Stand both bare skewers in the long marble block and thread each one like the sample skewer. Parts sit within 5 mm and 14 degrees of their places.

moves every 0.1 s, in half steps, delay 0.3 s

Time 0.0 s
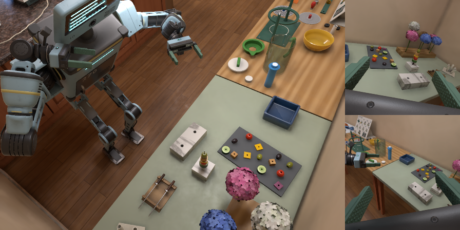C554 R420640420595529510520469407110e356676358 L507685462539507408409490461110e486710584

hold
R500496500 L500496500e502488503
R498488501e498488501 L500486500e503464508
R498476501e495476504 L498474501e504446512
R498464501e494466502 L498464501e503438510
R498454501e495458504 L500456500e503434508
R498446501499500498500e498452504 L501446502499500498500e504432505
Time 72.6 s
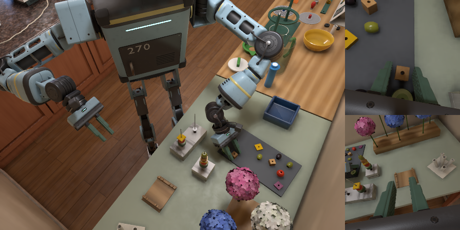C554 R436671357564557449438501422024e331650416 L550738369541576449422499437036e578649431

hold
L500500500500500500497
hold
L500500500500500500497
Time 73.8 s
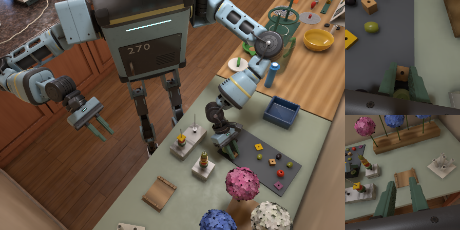C554 R436671357564557449438501422024e331650416 L550738369541576449422499437020e578649431

L490438501503502499500
L478436506
L454434510504506500500
L434434517505510499500
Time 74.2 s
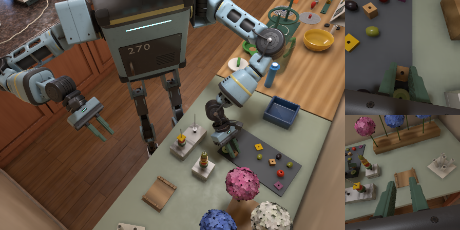C554 R436671357564557449438501422024e331650416 L550733369541576449422499437020e579645431

L423434519507508497500
L422434521507506497500
L420438524504500498500e455464466
L420442529501494498500
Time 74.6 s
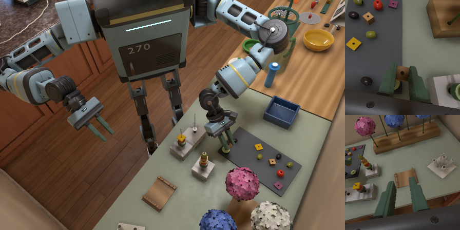C554 R436671357564557449438501422024e331650416 L541719371539577450420502441021e578636430

L416448531499490497500
L412456531499488497500
L406466528498490499500
L407474523495494501500
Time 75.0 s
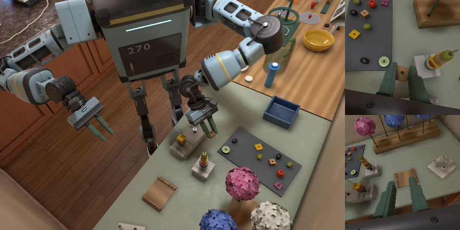C554 R436671357564557449438501422024e331650416 L523705376540578452419505441020e569629423

L414482519493498503500
L425490513495502504500e432488481
L444494508e444476488
L465496504499502502500e462480494
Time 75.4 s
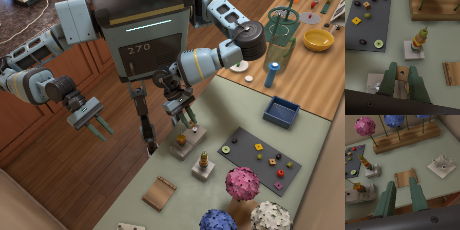C554 R436671357564557449438501422024e331650416 L503697383543577453424504435021e552629414

L485500502499500502500e483492497
hold
hold
hold
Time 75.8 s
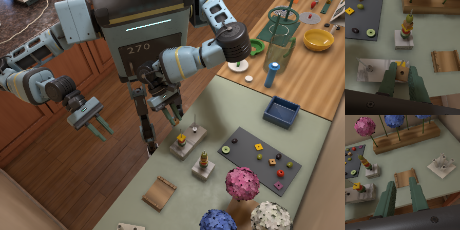C554 R436671357564557449438501422024e331650416 L490695385541577451423501436021e540625411

L514498485500502500500
L526496472498502499500
L529496471
L521502480
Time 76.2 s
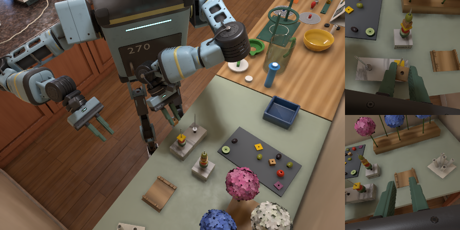C554 R436671357564557449438501422024e331650416 L490695385541576450423500436021e539625411

L510510487
L503516495
L501518498
L500520500
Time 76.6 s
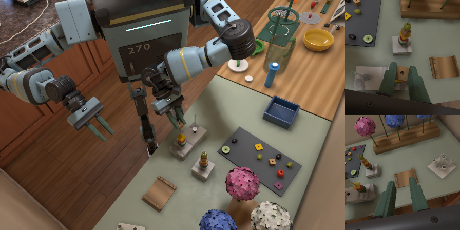C554 R436671357564557449438501422024e331650416 L495695380541576449423500437021e544624413

L500526500
L500536500
L500548500
L500554500
